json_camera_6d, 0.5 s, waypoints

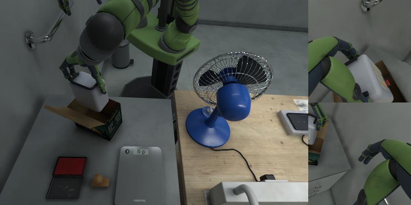R -268 -372 667, -9 61 79, -69 53 -48, 118, tips 15 -28 141, 23 110 144, 6 110 144. L -215 -60 573, -9 61 79, 92 36 -18, 98, tips 16 13 146, 23 -100 144, 6 -101 144. Camera 703, 9 -61 -79
{"right": {"position": [-0.268, -0.372, 0.667], "rotation": [0.714, 0.590, -0.376, -0.695, 0.531, -0.485], "gripper": 0.118, "thumb": [0.015, -0.028, 0.141], "index": [0.023, 0.110, 0.144], "middle": [0.006, 0.110, 0.144]}, "left": {"position": [-0.215, -0.060, 0.573], "rotation": [0.393, -0.704, 0.591, 0.915, 0.361, -0.179], "gripper": 0.098, "thumb": [0.016, 0.013, 0.146], "index": [0.023, -0.100, 0.144], "middle": [0.006, -0.101, 0.144]}}

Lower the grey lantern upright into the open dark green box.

{"right": {"position": [-0.268, -0.372, 0.667], "rotation": [0.714, 0.590, -0.377, -0.695, 0.531, -0.485], "gripper": 0.118, "thumb": [0.015, -0.028, 0.141], "index": [0.023, 0.110, 0.144], "middle": [0.006, 0.110, 0.144]}, "left": {"position": [-0.226, 0.010, 0.663], "rotation": [0.401, -0.702, 0.589, 0.912, 0.367, -0.183], "gripper": 0.083, "thumb": [0.015, -0.002, 0.149], "index": [0.022, -0.083, 0.144], "middle": [0.006, -0.092, 0.144]}}
